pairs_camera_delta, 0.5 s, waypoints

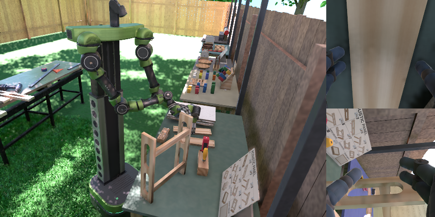R 167 63 1492, 62 39 -68, 6 -89 -46, 54, tips 0 -36 145, 12 35 146, -12 35 146. L 266 188 1977, -6 89 46, 7 -46 89, 103, tips 0 60 145, 12 -60 146, -12 -60 146. Base. Camera 1867, 6 -89 -46

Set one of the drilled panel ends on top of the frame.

R: position x=+0 y=+0 z=+0 grip=+1 thumb thumb_x=+0 thumb_y=+0 thumb_z=+0 index index_x=+0 index_y=+0 index_z=+0 middle middle_x=+0 middle_y=+0 middle_z=+0 | L: position x=+1 y=+10 z=+6 rotation rx=+0.0 ry=+0.1 rz=-0.1 grip=+1 thumb thumb_x=+0 thumb_y=+0 thumb_z=+0 index index_x=+0 index_y=+0 index_z=+0 middle middle_x=+0 middle_y=+0 middle_z=+0 | base forward=+0 left=+0 turn_left=+0.0
